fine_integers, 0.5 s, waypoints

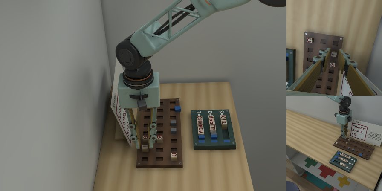R 509 739 950, -1 -1 -100, 0 100 -1, 29. Base. Camera -441 648 1850, 80 7 -60, 4 -100 -6
50863,73850,95032,9,-31365,170,2907,0,0,0

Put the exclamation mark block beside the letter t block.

50848,73869,92650,11,-31353,-4,2907,-20,6,1
